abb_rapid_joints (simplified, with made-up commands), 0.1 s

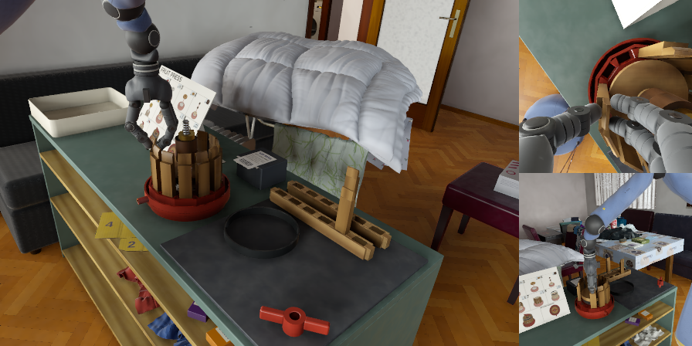R joints 128 -10 -121 102 -47 28 -126, 614 256 180, 3 -1 -100, 85 -53 3, 9, tips 0 -16 176, 15 15 177, -15 15 177. Torso joints 602. Base. Camera 229 -636 600, 57 68 -47, 78 -62 6
MoveAbsJ [127.9,-9.9,-120.8,102.0,-47.3,27.9,-125.8], v10, fine, tool0;
g_MoveTo 8.8;
Set_thumb [0.0,-16.2,175.8];
Set_index [15.2,15.4,177.3];
Set_middle [-15.2,14.8,177.4];
Set_torso [602.3];
Set_base [0.0,0.0,0.0];

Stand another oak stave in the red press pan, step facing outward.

MoveAbsJ [128.7,-9.4,-120.1,101.8,-47.9,29.0,-125.2], v50, fine, tool0;
g_MoveTo 17.3;
Set_thumb [0.0,-21.0,176.3];
Set_index [15.2,20.1,177.5];
Set_middle [-15.2,20.5,177.7];
